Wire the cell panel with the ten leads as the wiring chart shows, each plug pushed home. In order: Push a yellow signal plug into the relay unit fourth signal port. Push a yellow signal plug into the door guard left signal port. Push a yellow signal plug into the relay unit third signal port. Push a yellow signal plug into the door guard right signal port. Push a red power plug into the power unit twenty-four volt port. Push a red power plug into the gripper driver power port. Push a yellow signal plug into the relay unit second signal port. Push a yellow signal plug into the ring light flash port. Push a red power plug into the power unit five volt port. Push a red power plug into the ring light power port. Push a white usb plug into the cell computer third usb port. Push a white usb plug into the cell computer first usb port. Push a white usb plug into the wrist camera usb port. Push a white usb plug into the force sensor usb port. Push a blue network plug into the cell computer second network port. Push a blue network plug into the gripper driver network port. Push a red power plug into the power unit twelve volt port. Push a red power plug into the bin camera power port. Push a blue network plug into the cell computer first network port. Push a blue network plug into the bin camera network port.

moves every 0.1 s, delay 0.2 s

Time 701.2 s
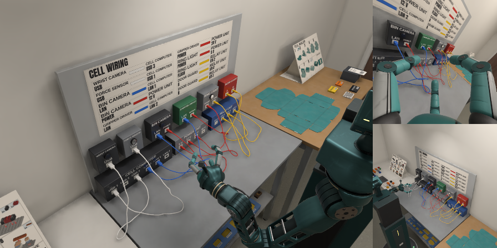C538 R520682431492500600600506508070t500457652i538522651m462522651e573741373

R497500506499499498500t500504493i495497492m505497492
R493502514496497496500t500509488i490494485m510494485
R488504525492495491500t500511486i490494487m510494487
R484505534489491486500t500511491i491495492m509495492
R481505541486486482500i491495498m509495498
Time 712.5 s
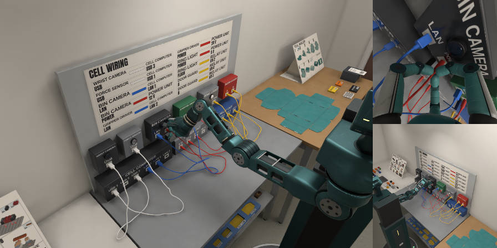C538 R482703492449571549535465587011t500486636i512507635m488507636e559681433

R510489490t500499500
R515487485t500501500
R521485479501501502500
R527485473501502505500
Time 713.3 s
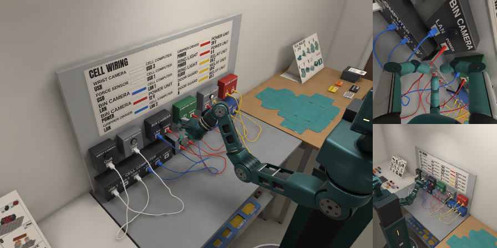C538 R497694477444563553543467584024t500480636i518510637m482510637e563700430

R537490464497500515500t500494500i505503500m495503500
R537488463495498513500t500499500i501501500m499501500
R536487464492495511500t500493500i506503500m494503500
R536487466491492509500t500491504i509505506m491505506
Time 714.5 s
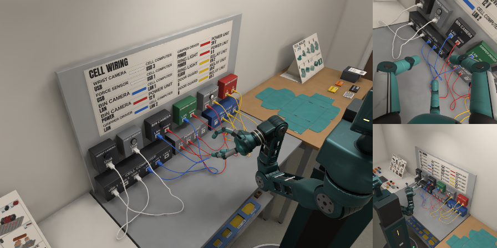C538 R532682443419550530535501593070t500456652i538522651m462522652e589719433

hold
hold
hold
R501500500
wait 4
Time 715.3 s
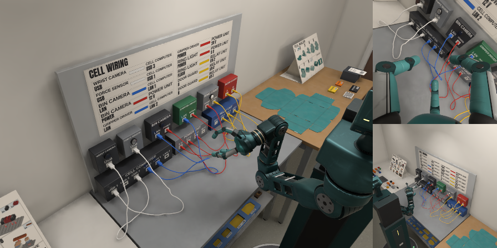C538 R532682443419550530535501594070t500457651i538522652m462522652e589718434

hold
hold
hold
hold
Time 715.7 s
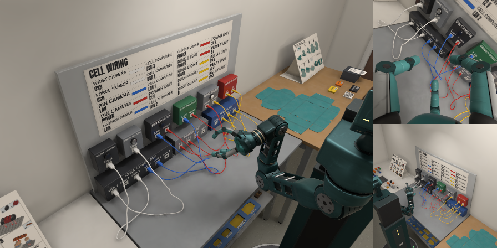C538 R532682443419550530535501594070t500457651i538522652m462522652e589718434

hold
hold
hold
hold
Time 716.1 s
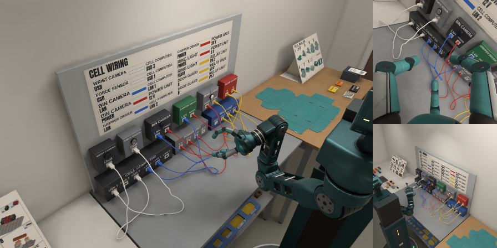C538 R532682443419550530535501594070t500457651i538522652m462522652e589718434

done
